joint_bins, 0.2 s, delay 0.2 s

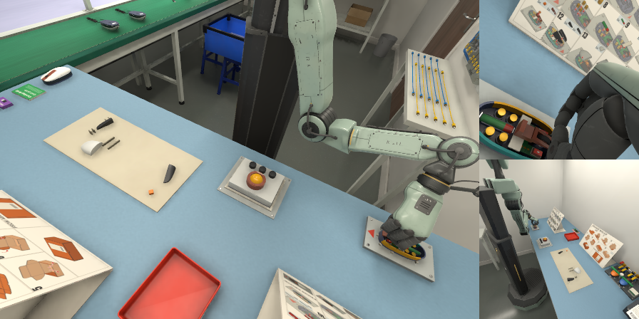R joints -52 18 98 -39 -109 69, 490 332 59, -2 0 -100, 84 -54 -1, 0, tips 22 47 128, 25 63 130, 8 54 78, -13 51 70. Torso joints 631. Base. Camera 746 -151 621, -64 6 -76, -4 99 11

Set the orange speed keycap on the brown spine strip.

151 112 153 141 133 96 18 128 127 128 128 128 128 128 127 131 128 128 130 128 128 128 128
